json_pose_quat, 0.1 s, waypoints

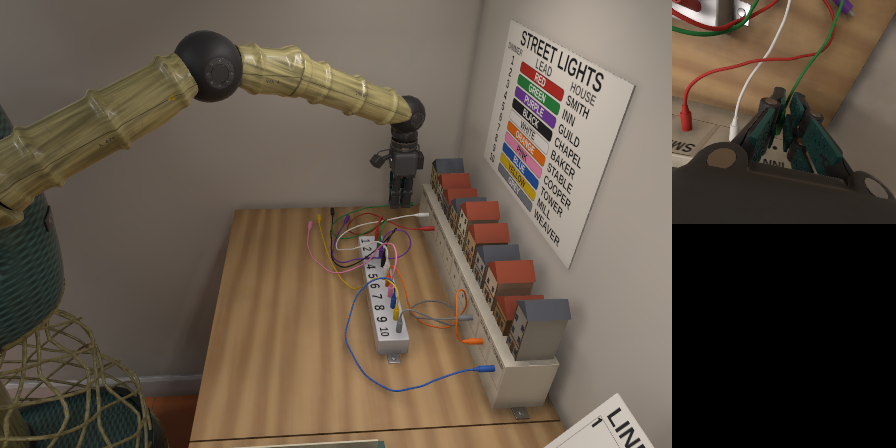R 984 19 83, 2 1 -100, 24 97 1, 10. Base. Camera 483 -939 718, 27 79 -55, 95 -32 1
{"arm": {"position": [0.984, 0.019, 0.083], "rotation": [0.011, 0.122, 0.992, 0.004], "gripper": 0.010}, "base": [0.000, 0.000, 0.000]}

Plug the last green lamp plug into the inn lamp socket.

{"arm": {"position": [0.987, 0.020, 0.083], "gripper": 0.000}}
